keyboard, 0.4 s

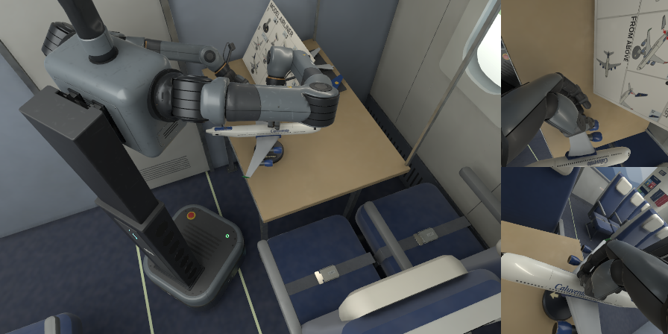R 34 922 780, -1 100 0, -27 0 -96, 0, tips 19 51 116, 24 58 126, 6 43 118, -14 44 55. L -43 957 963, 83 16 -54, 8 -98 -16, 17, tips 17 -30 124, 25 -63 125, 6 -63 124, -13 -40 67. Base. Camera 1939, -5 84 55, 100 6 0

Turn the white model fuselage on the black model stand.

R> r3 z2 thumb -1 -6 2 index 1 3 1 middle 0 3 1 ring 0 -2 6 L> a3 r1 w2
